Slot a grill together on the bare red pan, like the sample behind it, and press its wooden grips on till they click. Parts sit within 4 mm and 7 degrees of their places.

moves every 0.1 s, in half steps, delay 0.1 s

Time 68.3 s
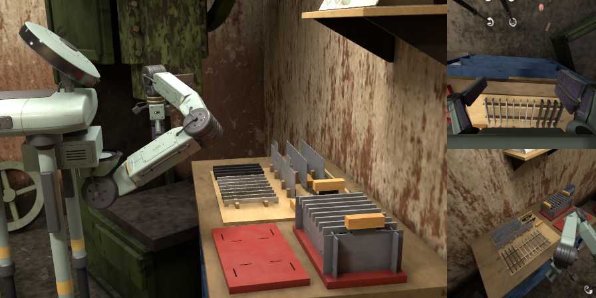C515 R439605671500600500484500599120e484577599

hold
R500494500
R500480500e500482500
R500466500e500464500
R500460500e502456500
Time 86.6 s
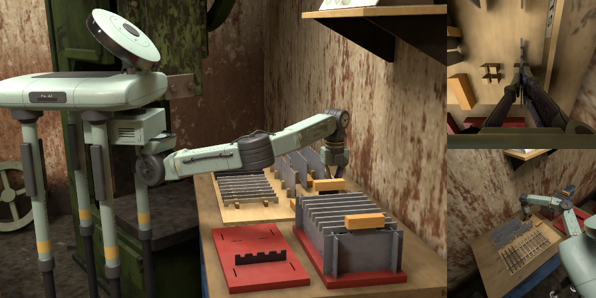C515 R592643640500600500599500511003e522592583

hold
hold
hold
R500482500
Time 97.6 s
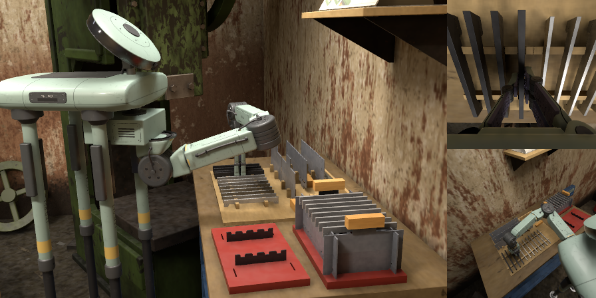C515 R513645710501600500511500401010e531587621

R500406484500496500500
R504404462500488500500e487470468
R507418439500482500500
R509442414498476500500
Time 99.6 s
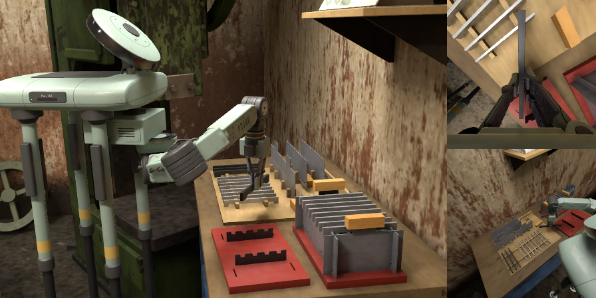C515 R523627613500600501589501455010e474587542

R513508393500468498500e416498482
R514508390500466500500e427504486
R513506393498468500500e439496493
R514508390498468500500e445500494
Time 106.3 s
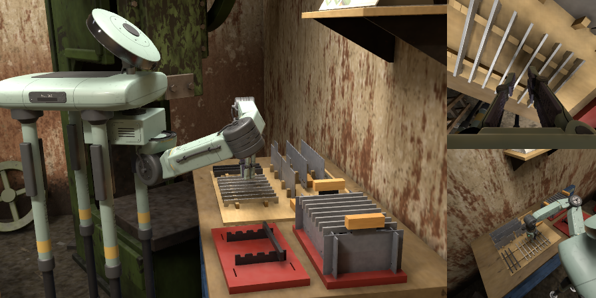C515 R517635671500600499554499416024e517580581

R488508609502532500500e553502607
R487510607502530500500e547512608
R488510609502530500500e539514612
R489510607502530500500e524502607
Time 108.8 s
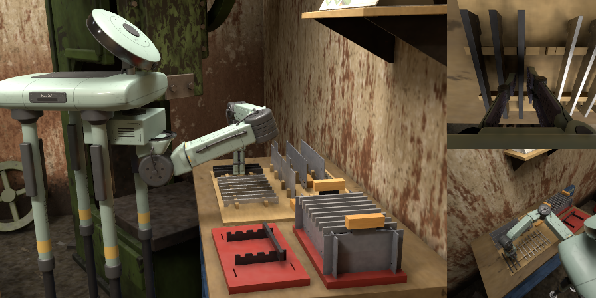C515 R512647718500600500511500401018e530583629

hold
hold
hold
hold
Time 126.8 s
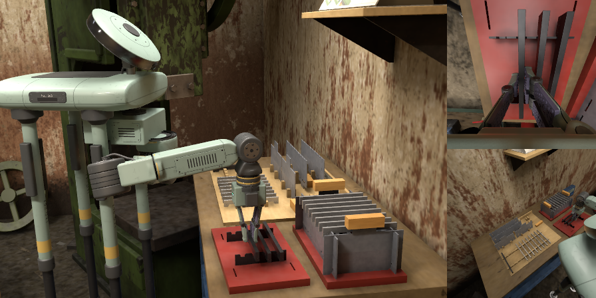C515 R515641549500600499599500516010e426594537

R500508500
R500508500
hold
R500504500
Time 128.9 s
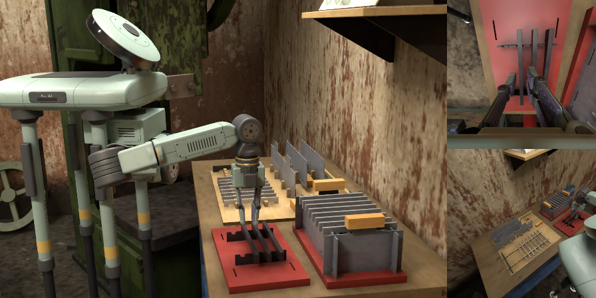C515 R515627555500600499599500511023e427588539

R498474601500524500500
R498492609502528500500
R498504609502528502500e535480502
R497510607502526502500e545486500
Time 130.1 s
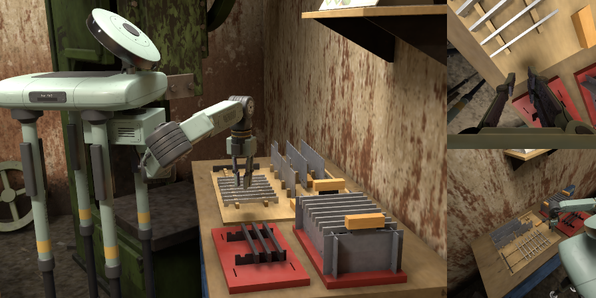C515 R513627622500600499589499455024e465575544

R498512609502528500500e632520550
R497512607502526500500e621512563
R498512609502528500500e620514578
R498512609502528500500e609514586
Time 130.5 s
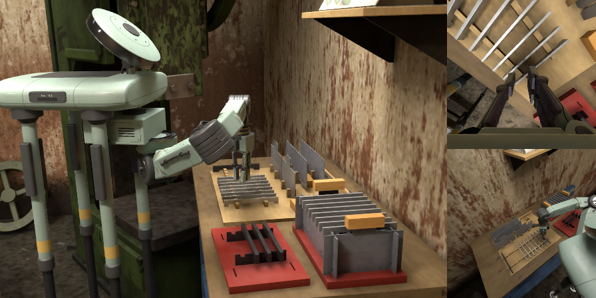C515 R512630645500600499578500438024e491577556

R498512609502528500500e603518596
R498510609502528500500e586506602
R497510607502526500500e575508604
R497510607502526500500e563504607
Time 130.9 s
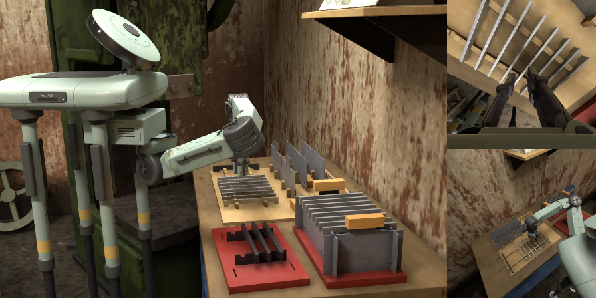C515 R512632669500600499564500423024e513579576

R499512607502528500500e556514612
R498512609502528498500e546512613
R498512609502526500500e530500608
R500510609502528500500e517488605
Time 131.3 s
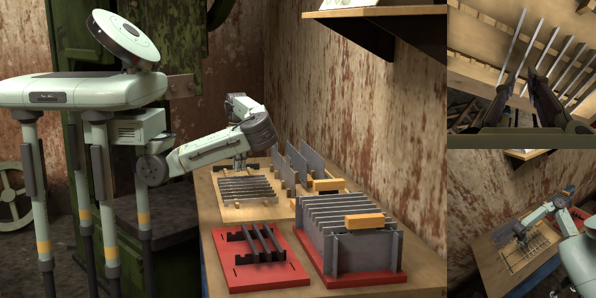C515 R511634692500600499548499412024e526581600

R500510609502528500500e520512608
R500512609502528498500e516524609
R500514609502528500500e504516610
R499512605502526500500e493502598
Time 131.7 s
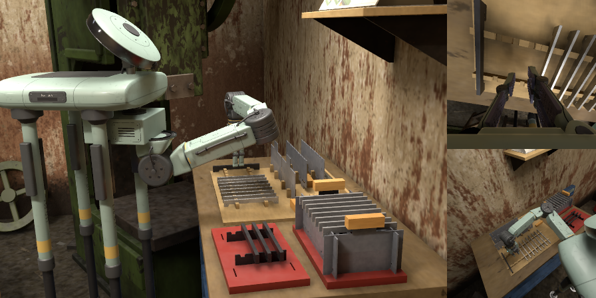C515 R510637715500600499529499404024e530582624

R500510598503524497500e487500589
R501510580503520497500
R502508557502514500500
R505506530502508500500
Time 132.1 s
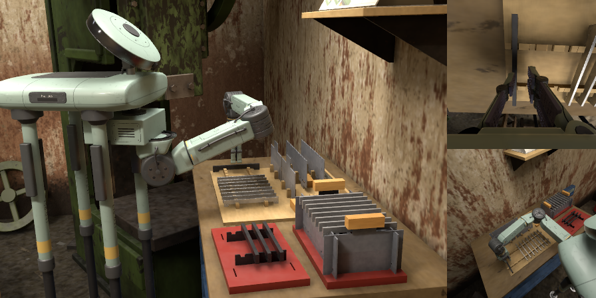C515 R509639735500600500513500401024e527583646

R503502512
hold
hold
hold
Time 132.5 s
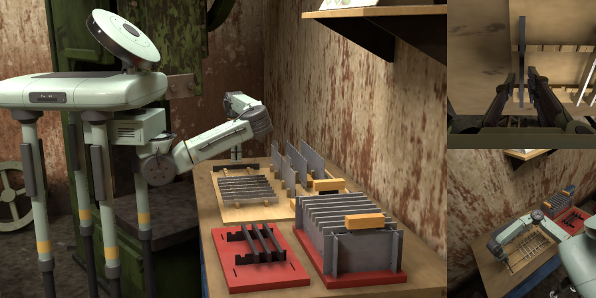C515 R510640736500600500511500401024e526583648

hold
R502516500
R502532500
R502538500
R500532500
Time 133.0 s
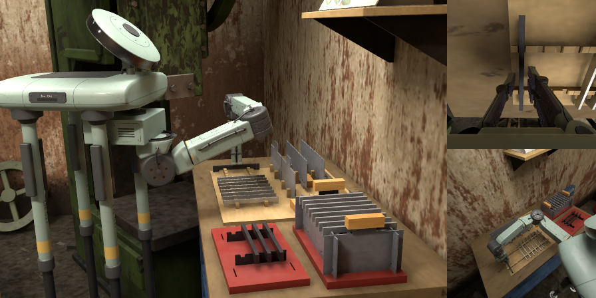C515 R510644736500600501511500401024e527586647

R500518500
hold
R500500500
R500500500500500500476
hold
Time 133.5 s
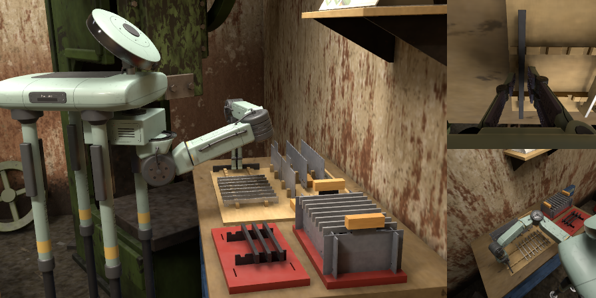C515 R510647736500600501511500401024e528587647

hold
hold
hold
hold
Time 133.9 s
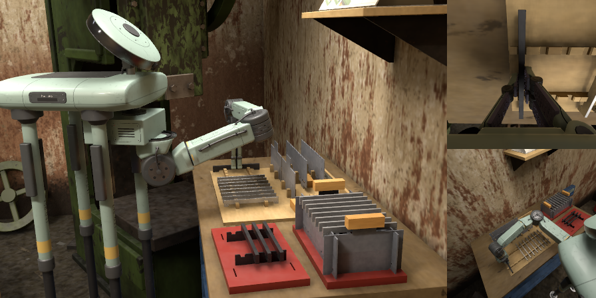C515 R510647736500600500511500401010e528587647

hold
hold
hold
hold
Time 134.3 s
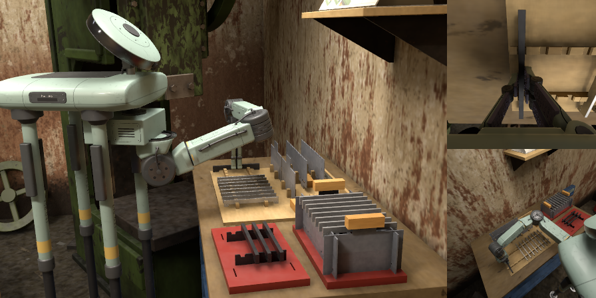C515 R510647736500600500511500401010e528587647

R500480500
R500458500
R501424494
R498402484500496500500
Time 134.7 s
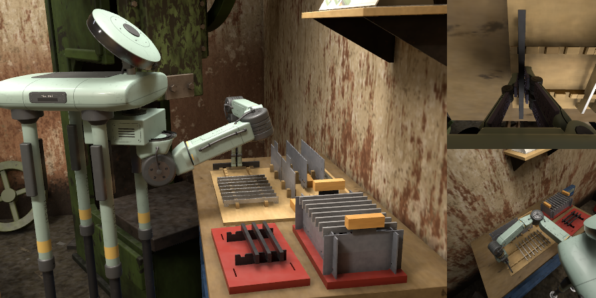C515 R510643736500600501511501401010e527585647

R498398462500490500500
R499408439500484500500
R499436414498480500500e506482425
R499462396498476500500
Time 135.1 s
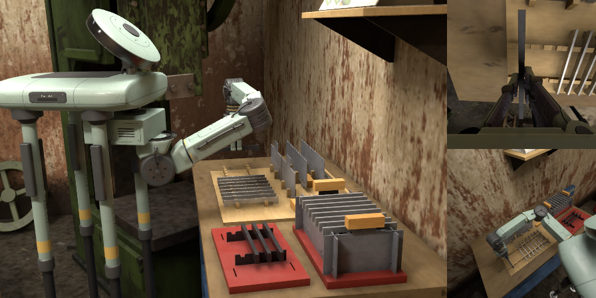C515 R510623729500600501518501402010e525576640

R497486388498472500500
R499500385498472500500
R497508386498472500500
R498510384498472500500e501536393
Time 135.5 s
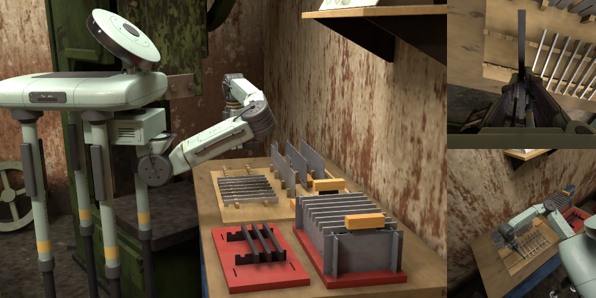C515 R509619706501600501536501407010e527576619

R499510385498472500500e497544396
R498510384498472500500e479528388
R497510386498472502500e459510380
R497510386498472502500e442500378
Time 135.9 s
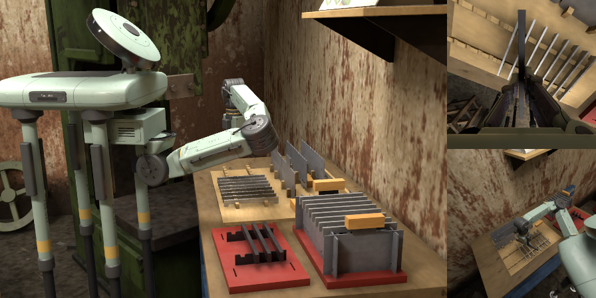C515 R509621682501600501554500416010e525583596

R499510385498472500500e430500378
R498510384498470500500e417504377
R497508386498470500500e407506386
R497508388498472500500e392502393
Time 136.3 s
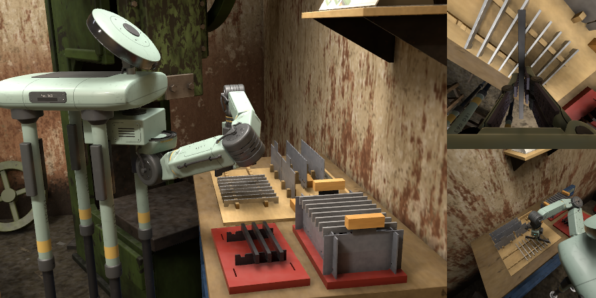C515 R509623654501600501573500431010e505585563

R497508386498472500500e386512403
R498510384498472500500e374512411
R499510387500474500500e363506426
R499508385500472500500e351500439
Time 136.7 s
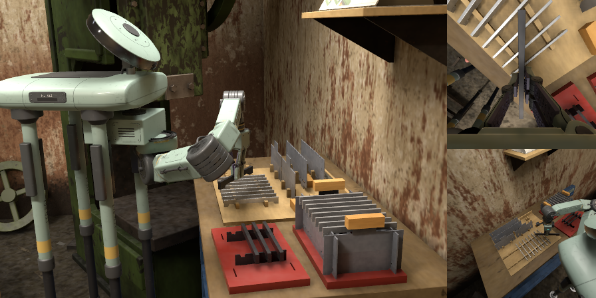C515 R508625630501600501585500448010e479587544

R497508386498472500500e353496455
R497508386498472500500e359494472
R499508385498472500500e366492487
R499508387498472500500e384500495
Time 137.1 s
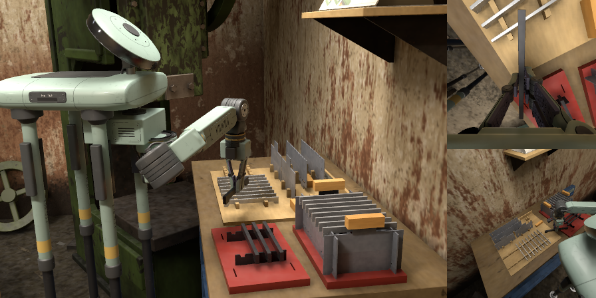C515 R508627609500600501593500464010e455587538

R499508387498472498500e398504502
R499508385500472498500e408502508
R499508385500472500500e423500511
R501508387498472500500e438492514
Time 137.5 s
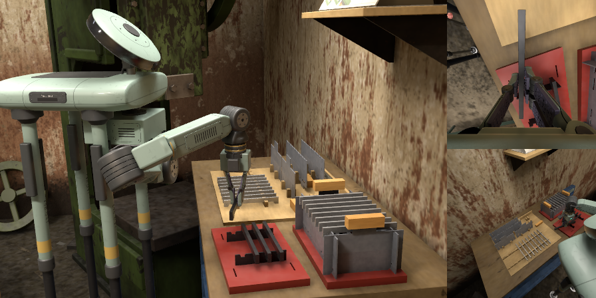C515 R507629585500600501599500484010e432588538

R501510385498472498500e452498513
R499512387498472498500e458496512
R500518400498476498500e473500508
R502520416498480500500
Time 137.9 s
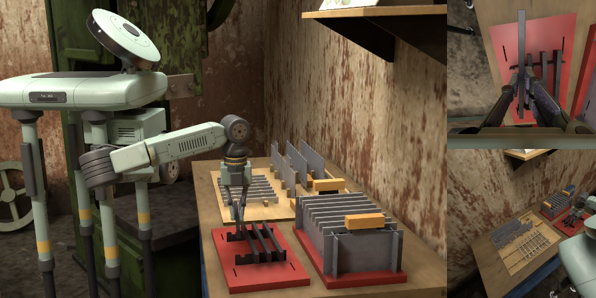C515 R507632561500600501600500504010e420588540

R502522444498486500500
R503520469498492500500
R501512487
hold
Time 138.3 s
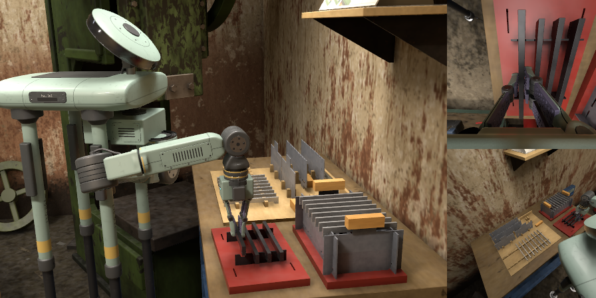C515 R507637548500600500599500515010e418592540

hold
R502498502
hold
R500502500500500498500
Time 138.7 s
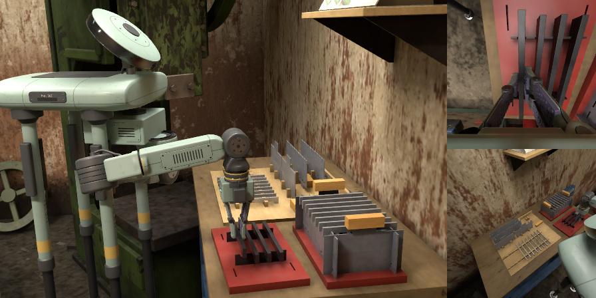C515 R507637548500600500599500515010e418592540

R500504500
R500506502
R500508502
R500508500
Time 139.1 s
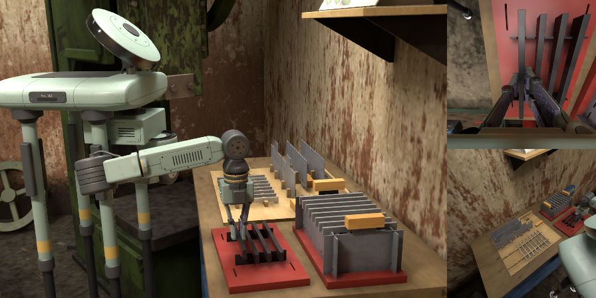C515 R507639548501600500599499515010e418593540

R500508500
R500508500
R500508500
R498508500
